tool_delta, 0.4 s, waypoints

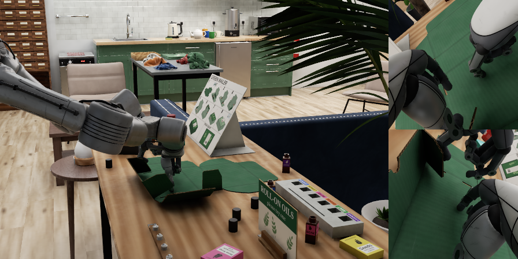R -86 558 1421, 1 100 1, -6 -1 100, 66, tips 10 -5 128, 15 108 130, 7 47 80, -11 44 71. L -142 523 1522, -8 100 -3, -94 -9 -32, 26, tips 15 -22 122, 16 -81 123, 7 -47 80, -11 -44 71. Base. Camera 571, 0 26 97, 100 1 0

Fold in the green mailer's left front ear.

R502495518501501501475t501506500i503462498m500500501r500500499 L515515507490500499501t500501501i500501500m500500500r500500501 B500500500
